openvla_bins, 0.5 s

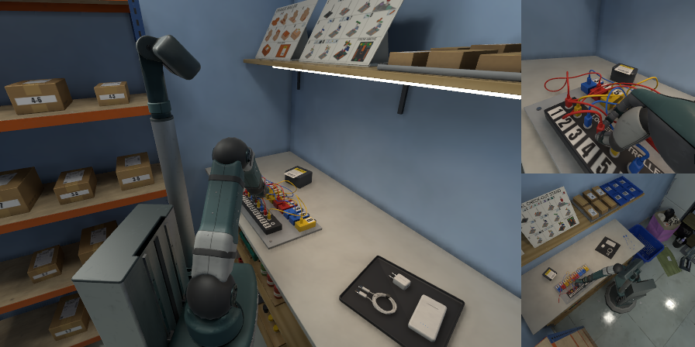R -21 126 1255, -32 62 71, 69 -36 63, 1, tips 15 34 124, 17 56 125, 7 45 62. Base. Camera 742, -3 -89 -45

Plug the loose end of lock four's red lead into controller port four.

127 129 127 128 129 129 0 128 128 128 128 128 128 128 128 128 128 128 128
